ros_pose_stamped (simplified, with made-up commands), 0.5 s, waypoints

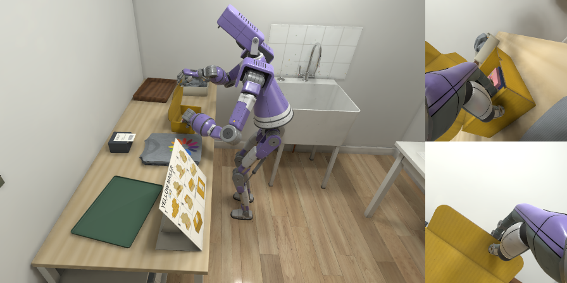R 515 -34 1088, 65 11 -75, 74 12 66, 0, tips 16 39 124, 24 53 126, 5 51 124, -13 49 123. L 433 112 867, 32 -22 -92, -3 97 -24, 6, tips 15 -33 124, 21 -53 125, 4 -55 125, -13 -58 122. Base. Camera 63 1488 1796, 12 -79 -60, -99 -16 3
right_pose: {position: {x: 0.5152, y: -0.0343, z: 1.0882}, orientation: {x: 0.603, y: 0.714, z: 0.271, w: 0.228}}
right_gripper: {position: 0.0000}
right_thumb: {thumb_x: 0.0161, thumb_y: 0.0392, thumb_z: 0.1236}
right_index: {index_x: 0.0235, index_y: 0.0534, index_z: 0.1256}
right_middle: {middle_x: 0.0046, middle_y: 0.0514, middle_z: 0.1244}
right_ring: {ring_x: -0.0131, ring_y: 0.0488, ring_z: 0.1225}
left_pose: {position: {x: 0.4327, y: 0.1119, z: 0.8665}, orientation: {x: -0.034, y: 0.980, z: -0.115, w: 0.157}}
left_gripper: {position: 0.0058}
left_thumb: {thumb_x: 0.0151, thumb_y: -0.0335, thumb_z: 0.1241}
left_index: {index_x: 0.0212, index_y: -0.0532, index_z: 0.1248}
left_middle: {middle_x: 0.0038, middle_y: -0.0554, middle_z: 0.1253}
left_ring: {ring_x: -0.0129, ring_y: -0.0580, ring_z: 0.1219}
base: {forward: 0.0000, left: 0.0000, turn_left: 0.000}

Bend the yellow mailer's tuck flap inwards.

right_pose: {position: {x: 0.4944, y: -0.0336, z: 1.0627}, orientation: {x: 0.551, y: 0.653, z: 0.397, w: 0.334}}
right_gripper: {position: 0.0003}
right_thumb: {thumb_x: 0.0170, thumb_y: 0.0571, thumb_z: 0.1166}
right_index: {index_x: 0.0203, index_y: 0.0389, index_z: 0.1193}
right_middle: {middle_x: 0.0047, middle_y: 0.0463, middle_z: 0.1216}
right_ring: {ring_x: -0.0113, ring_y: 0.0432, ring_z: 0.1197}
left_pose: {position: {x: 0.4329, y: 0.1119, z: 0.8666}, orientation: {x: -0.035, y: 0.980, z: -0.116, w: 0.156}}
left_gripper: {position: 0.0000}
left_thumb: {thumb_x: 0.0171, thumb_y: -0.0545, thumb_z: 0.1171}
left_index: {index_x: 0.0201, index_y: -0.0426, index_z: 0.1202}
left_middle: {middle_x: 0.0047, middle_y: -0.0484, middle_z: 0.1222}
left_ring: {ring_x: -0.0119, ring_y: -0.0540, ring_z: 0.1199}
base: {forward: 0.0000, left: 0.0002, turn_left: 0.000}
